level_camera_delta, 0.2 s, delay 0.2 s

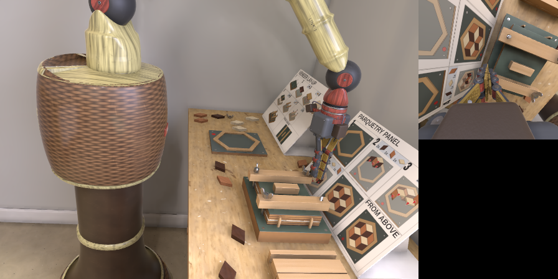R 354 431 752, 1 100 0, -90 1 -44, 0. Base. Camera 556, 4 43 90, 100 -10 0

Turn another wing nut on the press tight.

R486486492500488500532 B500500500
